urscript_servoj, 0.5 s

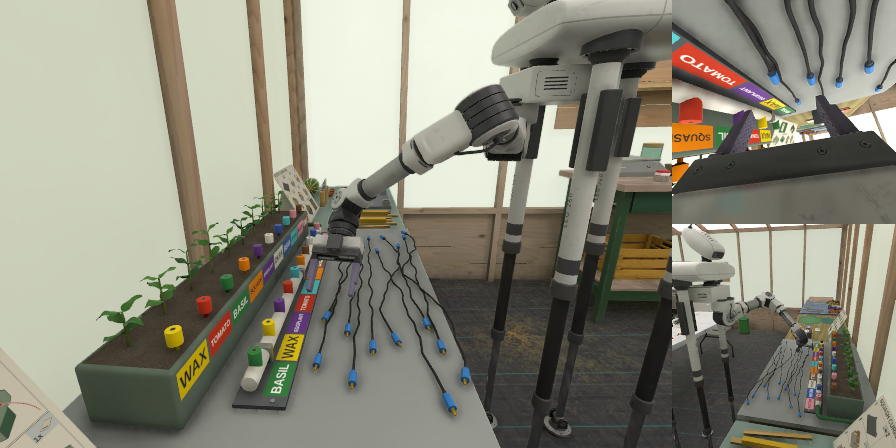R joints -67 103 121 108 -53 -82 51, 706 319 71, 15 69 -70, -98 22 1, 85. Torso joints 683. Base. Camera 630 975 413, 9 -96 -28, -100 -8 -2
servoj([-1.1631, 1.7922, 2.1195, 1.8786, -0.9227, -1.4250, 0.8880])
rq_move(59)
set_torso([0.683])
set_base([0.000, 0.000, 0.0000])

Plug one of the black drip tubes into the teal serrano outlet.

servoj([-1.1293, 1.7236, 2.1550, 1.8067, -0.8764, -1.4072, 0.8712])
rq_move(154)
